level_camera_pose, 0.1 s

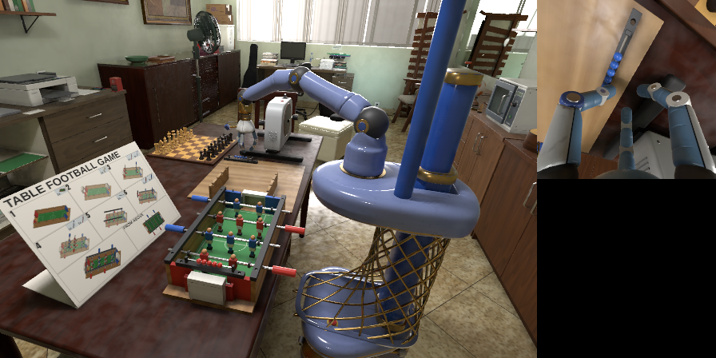R -98 553 1420, 0 100 0, 28 0 96, 36, tips 0 -26 146, 23 13 147, -23 13 147. Base. Camera 620, 1 45 89, 100 -3 0
R475638605500600500528500596036t500500500i500500500m500500500 B500500500

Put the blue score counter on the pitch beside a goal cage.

R473637604500600500525500597036
